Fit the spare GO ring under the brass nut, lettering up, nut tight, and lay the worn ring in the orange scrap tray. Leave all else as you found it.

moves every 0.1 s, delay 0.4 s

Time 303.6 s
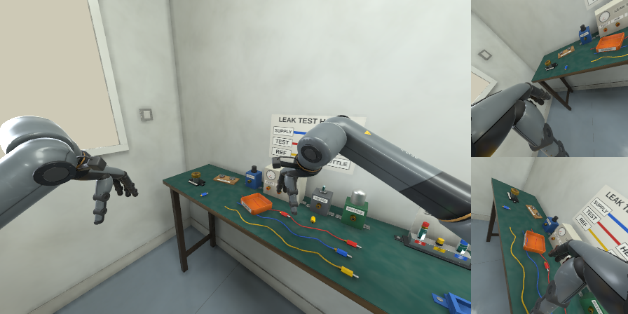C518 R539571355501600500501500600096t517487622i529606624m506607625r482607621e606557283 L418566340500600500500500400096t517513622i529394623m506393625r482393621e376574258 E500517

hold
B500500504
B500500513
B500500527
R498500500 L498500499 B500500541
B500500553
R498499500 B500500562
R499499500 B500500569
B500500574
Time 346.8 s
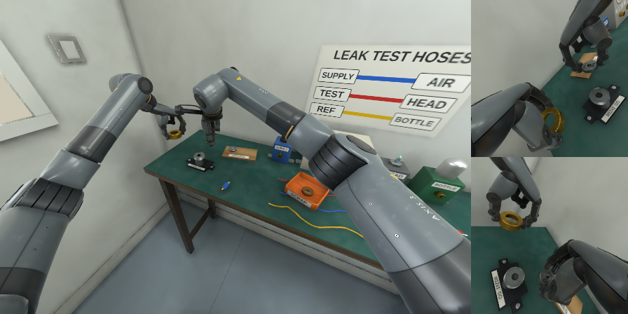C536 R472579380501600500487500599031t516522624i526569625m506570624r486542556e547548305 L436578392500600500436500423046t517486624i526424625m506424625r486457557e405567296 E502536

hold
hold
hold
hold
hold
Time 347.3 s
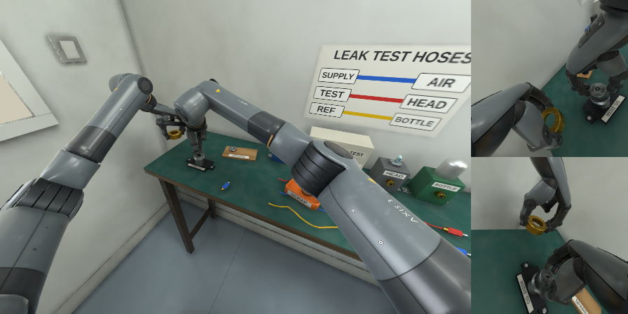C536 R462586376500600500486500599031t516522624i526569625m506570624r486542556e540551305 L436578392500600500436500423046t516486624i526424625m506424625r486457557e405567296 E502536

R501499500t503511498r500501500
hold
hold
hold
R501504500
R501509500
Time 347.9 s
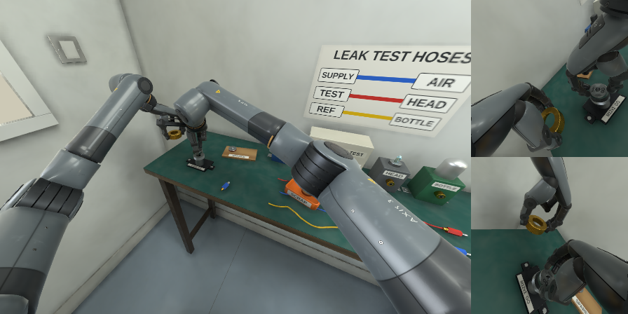C536 R462586376500600500486500599031t516522624i526569625m506570624r486543556e540551305 L436578392500600500436500423046t516486624i526424625m506424625r486457557e405567296 E502536

R501510500
R500507499
R500505499
R500504499
R500503500
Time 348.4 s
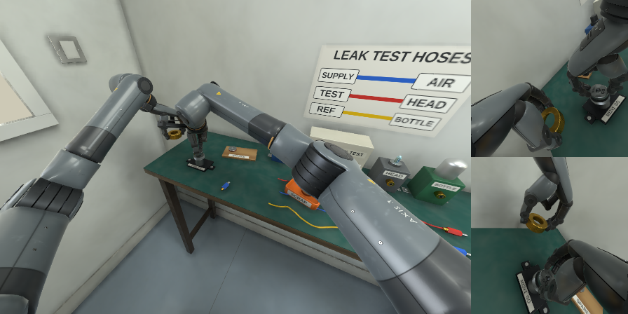C536 R462588376500600500486500599031t517522624i526569625m506570624r486543556e541552305 L436578392500600500436500423046t516486624i526424625m506424625r486457557e405567296 E502536

hold
hold
R500501500t501509499i499494499m500498500
R501500500t500503500i500498500m500499500
Rt500499500i500501500m500501500 Lt503477496i500511498m499511497
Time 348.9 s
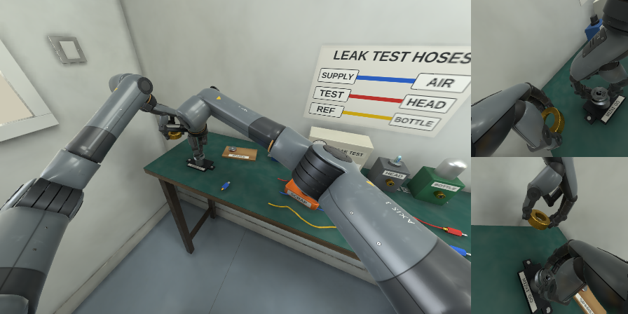C536 R462590377499600500486500599031t517522624i526569625m506570624r486543556e541553305 L436578392500600500436500423046t516486624i526424625m506424625r486457557e405567296 E502536

R500500500t500499500i500501500m500501500
R500500501t500498500i500502500m500502500 Lt503476496i500511498m499512497
R500500502t500498500i500502500m500503500 Lt502475495i500512498m499512497
R500500503t500495500i501507500m500506500r500499502
R499499503i501506499r500499505
R499499503t500498499m500503500r500499505
R499499502i500501500r500499505
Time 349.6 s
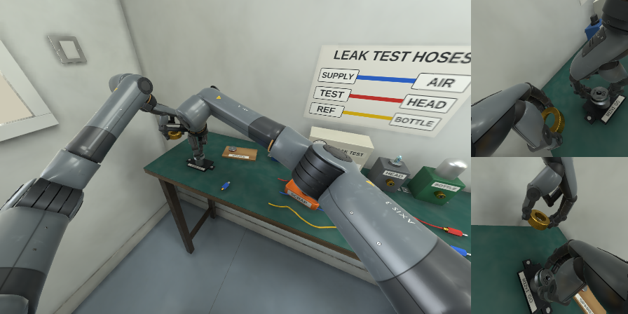C536 R462590377500600500486500599035t516520624i526571625m506571624r486543556e541553305 L436578392500600500436500423046t517486624i526424625m506424625r486457557e405567296 E502536

R500500502r500499505
R500500502r500499504
R500500502t500501500r500499503
R500499500t501501501 Lt502476496i500511498m499512497
R501498497
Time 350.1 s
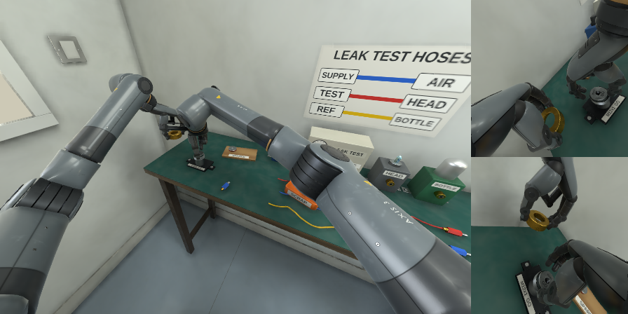C536 R462590378500600500486500599045t516516623i526578624m506577624r487542562e539552305 L436578392500600500436500423046t516486624i526424625m506424625r486457557e405567296 E502536

R502496494t501502501r500500501
R501490494t500501500
R500482495
R500471493
R502466490
